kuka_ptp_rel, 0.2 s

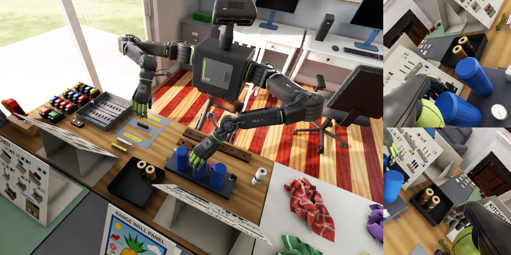R joints 103 66 -91 129 -108 71 -128, 430 -210 268, 0 -1 -100, 96 26 0, 52, tips 15 13 124, 21 80 126, 4 81 125, -12 81 122, -28 83 109. L joints 106 43 -119 113 63 -42 52, 487 113 163, 1 1 -100, -85 53 0, 67, tips 15 -6 124, 21 -88 125, 4 -87 125, -13 -88 122, -28 -90 109. Torso joints 366. Base. Camera 964 272 891, -63 -28 -72, -46 89 5

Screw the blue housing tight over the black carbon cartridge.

R: PTP_REL {A1 0.08, A2 0.01, A3 0.05, A4 -0.03, A5 0.13, A6 0.05, A7 -0.07}
R: GRIP(52.1)
L: PTP_REL {A1 -4.47, A2 -2.68, A3 6.06, A4 2.34, A5 -8.51, A6 -16.82, A7 22.58}
L: GRIP(66.9)
